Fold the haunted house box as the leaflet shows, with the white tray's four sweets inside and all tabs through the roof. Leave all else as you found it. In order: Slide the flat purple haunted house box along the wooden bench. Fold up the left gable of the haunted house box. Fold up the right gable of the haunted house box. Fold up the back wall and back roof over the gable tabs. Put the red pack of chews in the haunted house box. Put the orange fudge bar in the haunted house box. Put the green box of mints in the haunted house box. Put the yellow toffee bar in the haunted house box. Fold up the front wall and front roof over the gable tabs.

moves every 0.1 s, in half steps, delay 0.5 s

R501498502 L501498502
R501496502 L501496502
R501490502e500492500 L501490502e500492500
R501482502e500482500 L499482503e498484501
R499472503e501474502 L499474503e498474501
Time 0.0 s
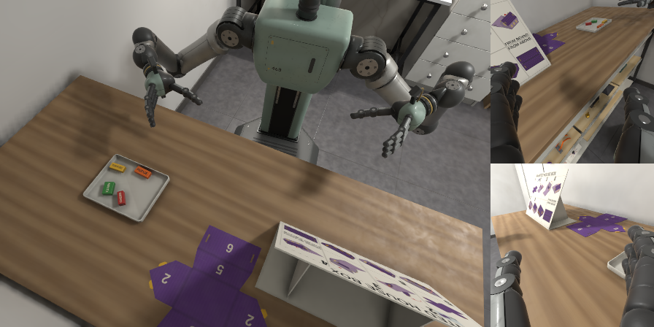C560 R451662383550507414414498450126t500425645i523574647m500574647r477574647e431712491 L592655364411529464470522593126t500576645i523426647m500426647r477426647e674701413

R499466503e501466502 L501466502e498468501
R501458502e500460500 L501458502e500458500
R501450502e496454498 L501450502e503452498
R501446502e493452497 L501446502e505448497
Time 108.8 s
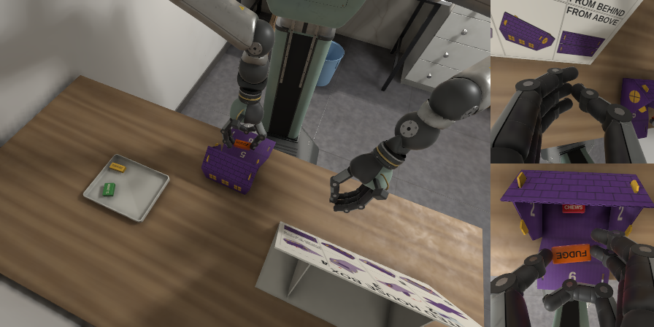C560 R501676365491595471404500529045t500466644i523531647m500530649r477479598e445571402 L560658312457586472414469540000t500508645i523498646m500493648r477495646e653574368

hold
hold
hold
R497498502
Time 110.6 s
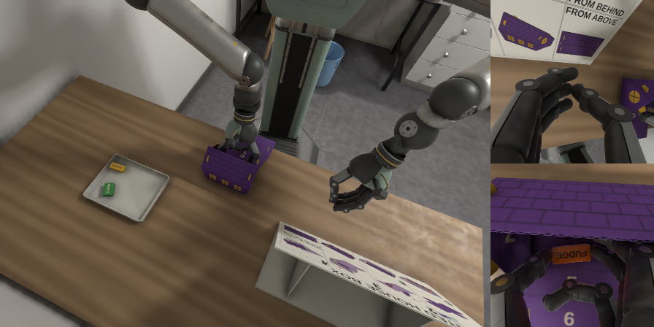C560 R497690357488592462404500528045t500466644i523531647m500530649r477479598e445582401 L560658312457586472414469540000t500508645i523498646m500493648r477495646e653574368

hold
Rt500492500m500509500
Rt500487500
Rt500485499m500509500
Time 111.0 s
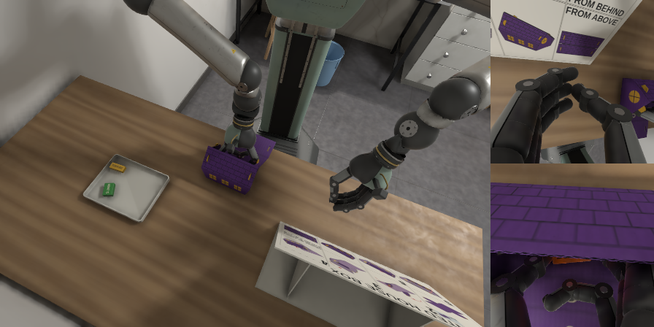C560 R497693355488591461404500528045t500466644i523531647m500530649r477479598e446584401 L560658312457586472414469540000t500508645i523498646m500493648r477495646e653574368

Rt500494500m500503500
Rt500502500m500498500
Rt500506500
Rt500506500m500497500
Rm500499499
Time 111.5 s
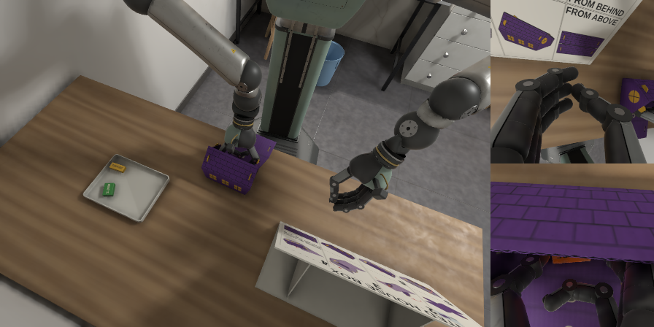C560 R497693355488591461404500528059t500459644i523531647m500536649r477479598e445584401 L560658312457586472414469540000t500508645i523498646m500493648r477495646e653574368

Rt500502501
Rm500501499
Rm500501499
hold
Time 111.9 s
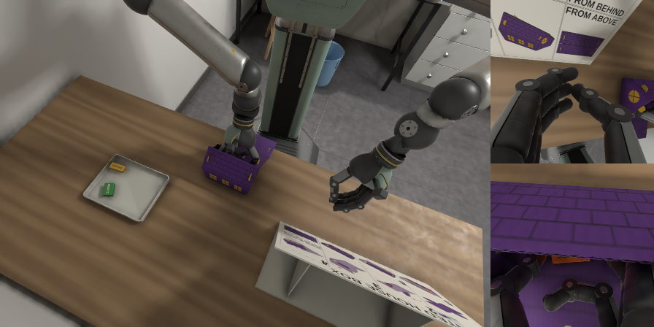C560 R497693355488591461404500528060t500458644i523531647m500536649r477479598e445584401 L560658312457586472414469540000t500508645i523498646m500493648r477495646e653574368

R499496503
R502486511
R506472520503500498500
R514460532509500496500
R520448540515502497500
R516430535513508498500
R511414524509514499500e510438501
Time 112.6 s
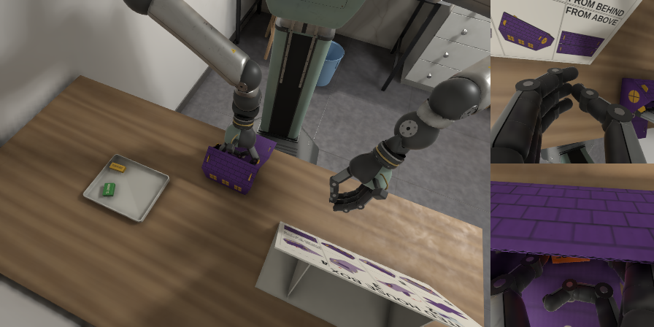C560 R497692355488591461404500528057t500461645i523531647m500536647r477479598e445584401 L560658312457586472414469540000t500508645i523498646m500493648r477495646e653574368

R498402511504524502500e523410502
R480402499499530506500e527396508
R447430485496532505500e507418522
R416464475494532506500e482460527
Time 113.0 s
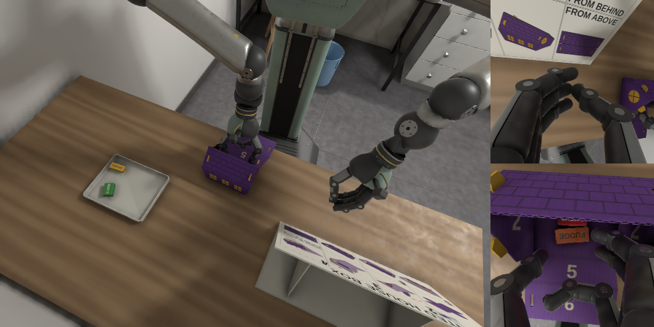C560 R500684362490594467404500529057t500461645i523531647m500536647r477479598e445579401 L560658312457586472414469540000t500508645i523498646m500493648r477495646e653574368

R398486470494532506500e469490526
R392496469496530505500
R392498469496528505500
R395500469496528505500
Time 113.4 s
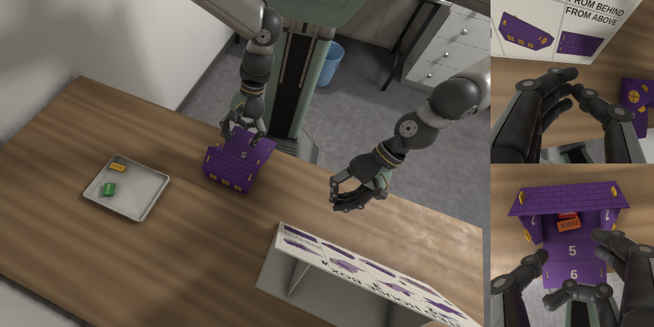C560 R499665364484594471410498544057t500461645i523531647m500536647r477479598e449561403 L560658312457586472414469540000t500508645i523498646m500493648r477495646e653574368

R397502468494528506500
R398508470494528506500
R398518470494528506500
R398526470494528506500
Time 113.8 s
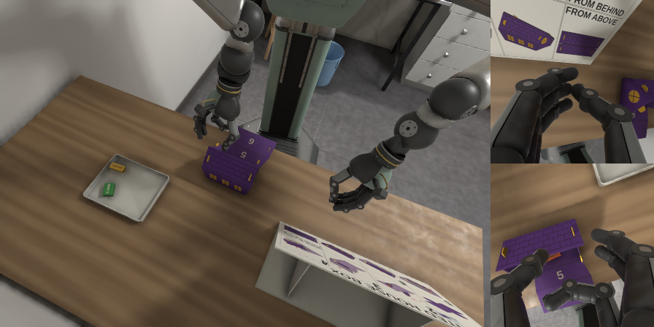C560 R478660357474592473423497564057t500461645i523531647m500536647r477479598e443556409 L560658312457586472414469540000t500508645i523498646m500493648r477495646e653574368

R402534472494528506500
R403538474494528506500
R404538473494528506500
R403538471494528506500
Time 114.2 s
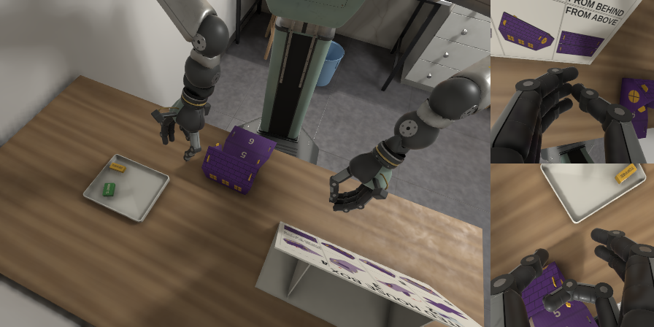C560 R455661350465591476439497579057t500461645i523531647m500536647r477479598e436559413 L560658312457586472414469540000t500508645i523498646m500493648r477495646e653574368

R403540471496528505500e513562477
R406538472496526505500e516570477
R421534479494522506500e519564478
R438526484496518505500
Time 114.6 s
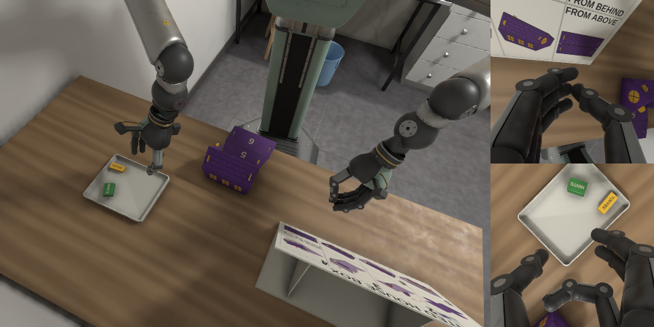C560 R433668343456588482457497590057t500461645i523531647m500536647r477479598e434566412 L560658312457586472414469540000t500508645i523498646m500493648r477495646e653574368

R466512492497510502500
hold
hold
hold
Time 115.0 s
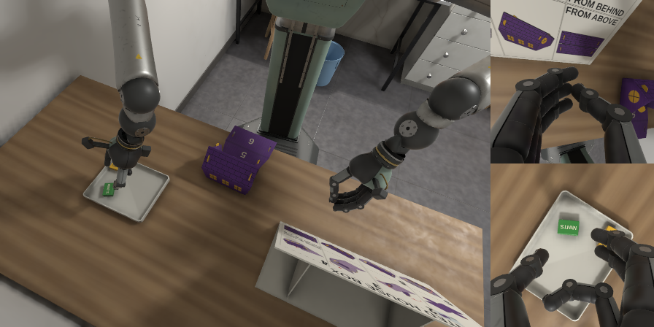C560 R412677337450586490477498597057t500461645i523531647m500536647r477479598e436578408 L560658312457586472414469540000t500508645i523498646m500493648r477495646e653574368

hold
R501500502
hold
R504500502
